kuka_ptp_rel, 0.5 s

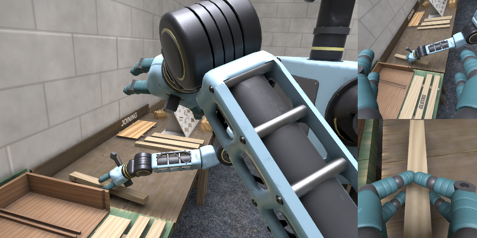R joints 16 -1 1 66 -38 -37 137, 636 -313 833, 73 -37 -58, -45 -89 0, 0, tips 19 -10 125, 19 2 120, -19 22 131, -19 -22 130. L joints 38 54 -8 128 -66 72 -133, 392 103 1291, 16 -90 -40, -95 -2 -32, 112, tips 19 66 131, 19 -66 131, -19 -66 131, -19 66 131. Torso joints 795. Base. Camera 390 516 1376, -4 -95 -31, -100 3 4

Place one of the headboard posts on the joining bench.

R: PTP_REL {A1 -0.66, A2 0.29, A3 -0.53, A4 4.73, A5 2.74, A6 -3.60, A7 -3.04}
R: SET_thumb({thumb_x 0.0, thumb_y 24.7, thumb_z -18.2})
R: SET_index({index_x 0.0, index_y -30.1, index_z -28.9})
R: SET_middle({middle_x 0.0, middle_y -24.8, middle_z -29.8})
R: SET_ring({ring_x 0.0, ring_y 24.8, ring_z -29.8})
L: PTP_REL {A1 0.13, A2 -0.05, A3 -0.12, A4 -0.09, A5 -0.03, A6 0.03, A7 0.01}
